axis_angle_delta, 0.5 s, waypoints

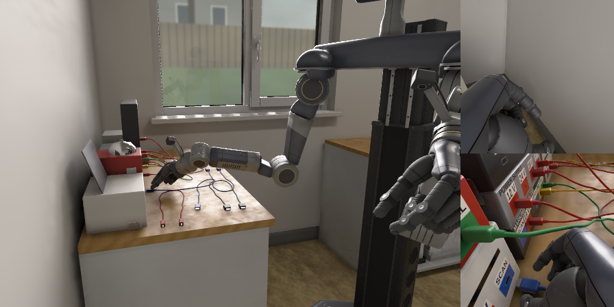R 468 -612 793, 66 -34 -67, -46 -89 0, 20, tips 15 22 124, 15 71 126, 6 43 74, -10 40 66, -21 39 59. L 527 265 995, 56 -47 -68, -65 -76 -1, 18, tips 15 -24 124, 15 -71 125, 6 -43 74, -10 -40 66, -21 -39 60. Base. Camera 934 437 1175, -60 -76 -23, -79 62 0

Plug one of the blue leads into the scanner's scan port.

right position: 0.0 -0.2 -0.3; rotation: 0.65 0.76 0.00 0.8; gripper: 1.2; thumb: 0.0 0.6 0.0; index: -0.1 -0.5 0.0; middle: 0.0 0.0 0.0; ring: 0.0 0.0 0.0; little: -0.1 0.1 -0.1
left position: 0.0 0.0 0.0; gripper: 1.9; thumb: 0.0 0.0 0.0; index: 0.0 0.0 0.0; middle: 0.0 0.0 0.0; ring: 0.0 0.0 -0.1; little: 0.0 0.0 0.0
base: 0.0 0.0 0.0
